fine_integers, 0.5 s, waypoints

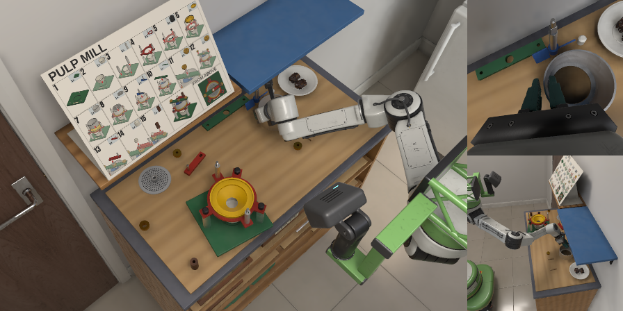R 996 -133 64, 55 -16 -82, -28 -96 0, 20. Base. Camera 341 601 1359, 39 -36 -85, -68 -74 0
99626,-13276,6380,28887,-4164,9180,1951,0,0,0

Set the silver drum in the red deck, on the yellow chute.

99613,-13269,6386,28881,-4164,9200,0,1,0,0
